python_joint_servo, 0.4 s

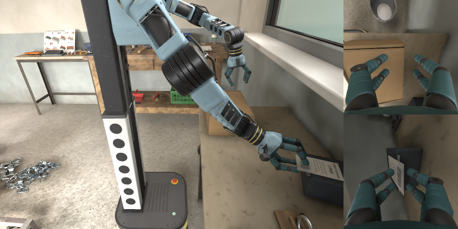R joints 39 47 -93 77 -29 -56 -51, 554 -370 879, 84 -35 -42, -39 17 -91, 25, tips 18 -21 131, 19 20 131, -19 20 132, -19 -20 131. L joints 66 37 -91 100 57 -73 -115, 482 118 972, 21 -1 -98, 98 -5 21, 53, tips 19 35 131, 19 -35 131, -19 -34 131, -19 35 131. Torso joints 869. Base. Camera 186 -855 1327, -4 87 -49, 100 3 -4
right.servo_j([0.689, 0.824, -1.617, 1.339, -0.502, -0.982, -0.896])
right.gripper.move(0.025)
right.move_thumb(0.018, -0.021, 0.131)
right.move_index(0.019, 0.020, 0.131)
right.move_middle(-0.019, 0.020, 0.132)
right.move_ring(-0.019, -0.020, 0.131)
left.servo_j([1.150, 0.646, -1.587, 1.742, 0.992, -1.273, -2.010])
left.gripper.move(0.053)
left.move_thumb(0.019, 0.035, 0.131)
left.move_index(0.019, -0.035, 0.131)
left.move_middle(-0.019, -0.034, 0.131)
left.move_ring(-0.019, 0.035, 0.131)
torso.move(0.869)
base.move(0.000, 0.000, 0.000)

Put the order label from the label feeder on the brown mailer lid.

right.servo_j([0.690, 0.819, -1.616, 1.328, -0.500, -0.974, -0.896])
right.gripper.move(0.014)
right.move_thumb(0.018, -0.016, 0.131)
right.move_index(0.019, 0.015, 0.131)
right.move_middle(-0.019, 0.014, 0.132)
right.move_ring(-0.019, -0.015, 0.131)
left.gripper.move(0.054)
left.move_thumb(0.019, 0.036, 0.131)
left.move_index(0.019, -0.034, 0.131)
left.move_middle(-0.019, -0.035, 0.131)
